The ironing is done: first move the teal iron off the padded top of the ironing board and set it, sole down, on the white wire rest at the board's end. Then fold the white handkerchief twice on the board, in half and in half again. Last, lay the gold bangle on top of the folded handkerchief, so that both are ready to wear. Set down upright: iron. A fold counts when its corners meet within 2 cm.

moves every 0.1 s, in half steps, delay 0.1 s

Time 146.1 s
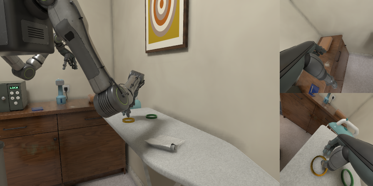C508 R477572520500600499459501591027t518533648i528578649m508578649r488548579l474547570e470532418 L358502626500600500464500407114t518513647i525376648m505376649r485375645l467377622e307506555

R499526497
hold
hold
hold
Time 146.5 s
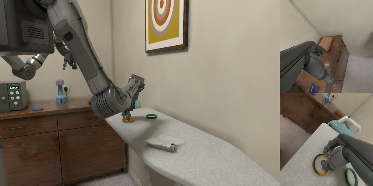C508 R477576520500600499460501592027t518533648i528578649m508578649r488548579l474547570e468533418 L358502626500600500464500407114t518513647i525376648m505376649r485375645l467377622e307506555

hold
R498498499t500504500i500496500m500496500
Rt500506500i500494500m500495500
Rm500495500
Rt500505500i500494500m500494500
Rt500505500i500494500m500495500
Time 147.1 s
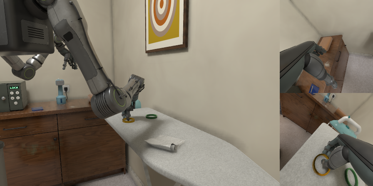C508 R477576520500600499460501592017t518538648i528573649m508573649r488548579l474547570e468533418 L358502626500600500464500407114t518513647i525376648m505376649r485375645l467377622e307506555

Rt500505500i500494500m500494500
Rt500505500i500493500m500494500
Rt500505500i500493500m500494500
Rt500505500m500495500
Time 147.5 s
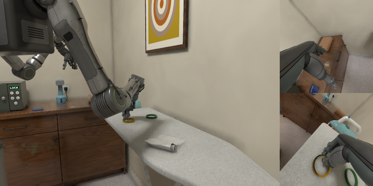C508 R477576520500600499460501592004t518544648i529566650m508566649r488548579l474547570e468533418 L358502626500600500464500407114t518513647i525376648m505376649r485375645l467377622e307506555

Rt500504499i499497499m500498499
Rt501510496i498495497m499497497r500500498l501500498
Rt502516494i498493497m499494496r500500496l501501497
Rt502517493i498492496m499493496
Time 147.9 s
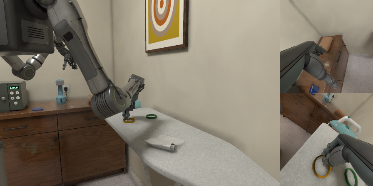C508 R477576520501600499460501592001t518545649i529564650m508564649r488548578l474547570e468533418 L358502626500600500464500407114t518513647i525376648m505376649r485375645l467377622e307506555

Ri498491497m500492497r500500497l501501497
Rr500500497l500500497
Rt502516495r500500497l500500497
Ri498492497r500500497l500500497
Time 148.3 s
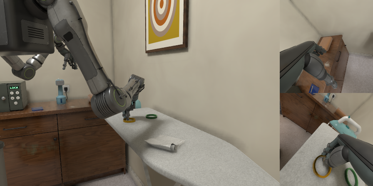C508 R477576520500600499460501592000t518546648i529563649m508563649r488548574l475548566e468533418 L358502626500600500464500407114t518513647i525376648m505376649r485375645l467377622e307506555

Rr500501497l500501497
R498494499
R498476496t502517494r500501497l500501498
R502454490
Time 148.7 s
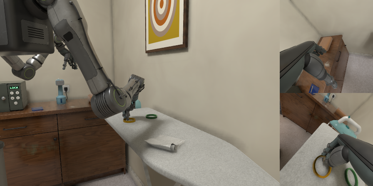C508 R477576520500600499460501592000t518546648i529563650m508563649r489549570l474549562e468533418 L358502626500600500464500407114t518513647i525376648m505376649r485375645l467377622e307506555

R512434472
R524428451m499492496r499501498l500501499
R542444422
R555466399
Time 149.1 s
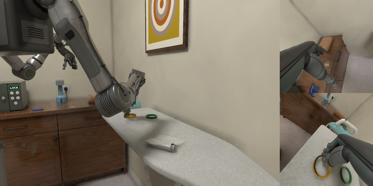C508 R479568517501600500460501592000t518546648i529563650m508563649r488549568l474550561e474530414 L358502626500600500464500407114t518513647i525376648m505376649r485375645l467377622e307506555

R564484386499500502500r500502499
R566492380
R566494380
R566494380
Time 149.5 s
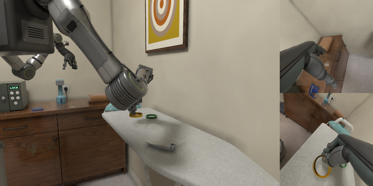C508 R489563499500600499460501592000t518546648i529563650m508563649r488551566l474550560e487517395 L358502625500600500464500407114t518513647i525376648m505376649r485375645l467377622e307506555

R566494380
R566494380
R566496380
R567496379498500499500
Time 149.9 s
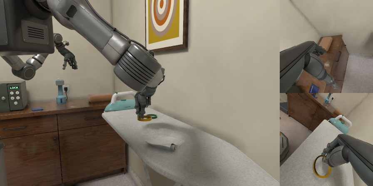C508 R500563480500600499460501592000t518546648i529563650m508563649r488551566l474550560e496498376 L358502626500600500464500407114t518513647i525376648m505376649r485375645l467377622e307505555

R566496380
R565496382
R559504390
R553514398
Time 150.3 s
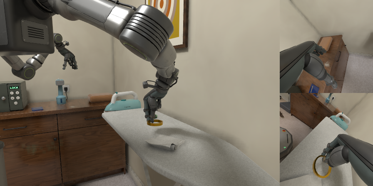C508 R512563460500600499460501592000t518546648i529563650m508563649r488551566l474550560e501478364 L358502625500600500464500407114t518513647i525376648m505376649r485375645l467377622e307505555

R542524415
R531528434
R517522458
hold
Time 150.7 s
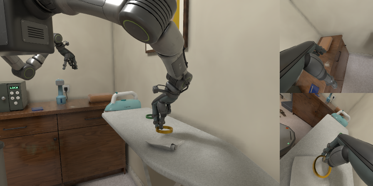C508 R520566445500600499460501592000t518546648i529563650m508563649r488551566l474550560e501470359 L358502626500600500464500407114t518513647i525376648m505376649r485375645l467377622e307505555

hold
hold
hold
hold
hold
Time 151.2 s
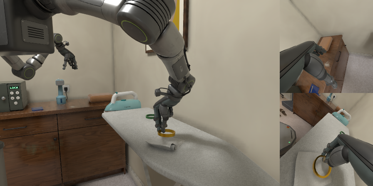C508 R521568443500600499460501592000t518546648i529563650m508563649r488551566l474550560e500471358 L358502626500600500464500407114t518513647i525376648m505376649r485375645l467377622e307505555

hold
R496496499
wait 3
R498508499t503517494i498493497
R498518499
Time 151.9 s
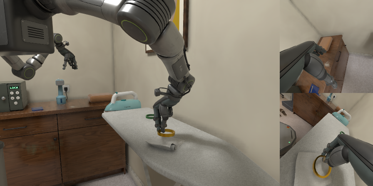C508 R520568443500600499460501592000t518546648i529563650m508563649r488551566l474550560e500471358 L358502626500600500464500407114t518513647i525376648m505376649r485375645l467377622e307505555

R498528499
R498530499
R498528499
R496522499
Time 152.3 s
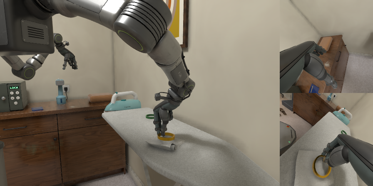C508 R521573443500600499460501592000t518546648i529563649m508563649r488551566l474550560e498476358 L358502626500600500464500407114t518513647i525376648m505376649r485375645l467377622e307505555

R496514499
hold
R498500499
hold
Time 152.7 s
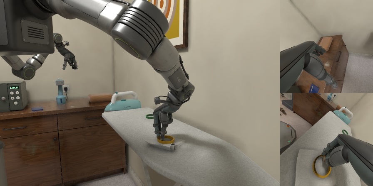C508 R520575443500600499460501592000t518546648i529563649m508563649r488551566l474550560e497479359 L358502626500600500464500407114t518513647i525376648m505376649r485375645l467377622e307505555

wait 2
Rt502513496i498494498m499494497
Rt501504499i499498499m500498499
Rt500499500i500501500m500501500
hold
Ri500501500m500501500
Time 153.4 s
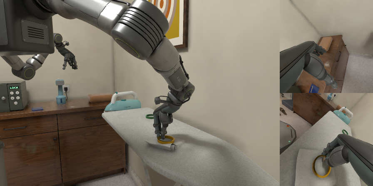C508 R521575443500600499460501592001t518545648i529564650m508564649r488551566l474550560e497480359 L358502626500600500464500407114t518513647i525376648m505376649r485375645l467377622e307505555

Rt500500499m500501500
Rt500497500i500503500m500503500
Rt500493500i500507500m500507500r500498503l501498502
Rt500490500i500510500m500510500r500499505l500499503
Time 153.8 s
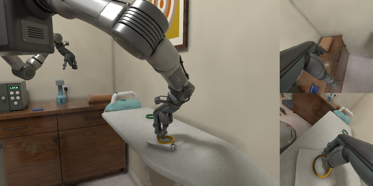C508 R521575443500600499460501592004t518543648i529566650m508566649r488551566l474550560e497480359 L358502626500600500464500407114t518513647i525376648m505376649r485375645l467377622e307505555

Rt500491500i500510500m500510500r500498508l501498506
Rt500496500r500498506l500499503
Rm499503500r500500504l501497504
Rr500500502l501499505
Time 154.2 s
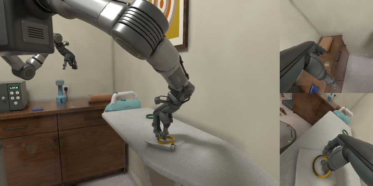C508 R521575443500600499460501592026t518533648i529577650m508577649r488549574l474548566e497479359 L358502626500600500464500407114t518513647i525376648m505376649r485375645l467377622e307505555

Rr500500502
Rr500500502l500500502
Rr500500502l500500501
Rr500499502
